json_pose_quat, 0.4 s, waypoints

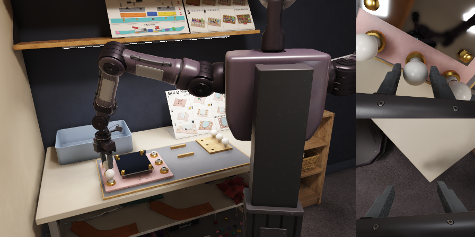R 462 -217 922, 0 0 -100, 99 -14 0, 69. L 178 662 857, 0 0 -100, -61 -79 0, 46. Base. Camera -868 169 1459, 93 14 -34, 14 -99 -4
{"right": {"position": [0.462, -0.217, 0.922], "rotation": [0.001, -0.756, -0.655, 0.001], "gripper": 0.069}, "left": {"position": [0.178, 0.662, 0.857], "rotation": [0.000, 0.946, -0.324, 0.000], "gripper": 0.046}, "base": [0.000, 0.000, 0.000]}

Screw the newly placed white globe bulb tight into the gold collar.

{"right": {"position": [0.462, -0.218, 0.921], "rotation": [0.004, -0.755, -0.656, -0.001]}, "left": {"position": [0.177, 0.662, 0.858], "rotation": [-0.001, 0.986, -0.167, 0.001]}}
